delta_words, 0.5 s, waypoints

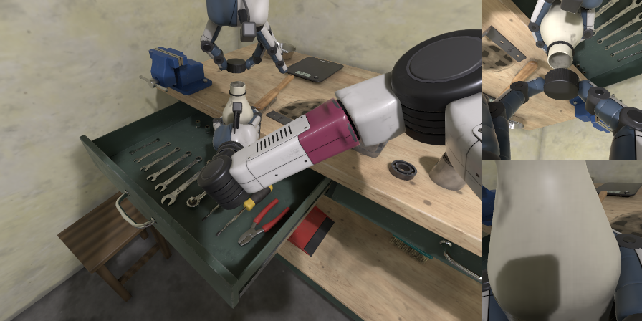R 0 313 505, 12 5 99, 99 1 -12, 12, tips 0 -20 142, 23 11 144, 0 10 144, -23 10 144. L -9 162 458, -4 94 35, -99 0 -10, 30, tips 0 24 144, 23 -88 141, 0 -23 146, -23 -87 141. Camera 1282, 0 67 74, 100 0 0

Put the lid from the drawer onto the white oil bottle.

R up 1 tipaway 0 close 12t500519492i500494498m500495499r500495499 L right 4 down 1 away 1 ccw 2 close 14t500490497i500502501m500517494r500499499
